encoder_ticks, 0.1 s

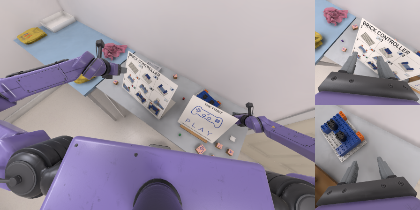R joints 96 86 38 103 58 13 17, 449 -445 57, 54 16 -82, 27 -96 0, 57. L joints 117 82 61 135 39 69 37, 502 268 329, 66 -8 -75, -12 -99 0, 58. Torso joints 833. Base. Head 8 64. Camera 112 8 768, 43 6 -90, 14 -99 0
3144,3032,2475,3217,2713,2195,2242,57,3384,2983,2744,3586,2490,2835,2466,58,833,0,0,2048,2140,2777

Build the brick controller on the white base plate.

3142,3154,2476,3314,2366,2286,2550,57,3384,2984,2744,3586,2489,2835,2466,58,833,0,0,2048,2140,2777
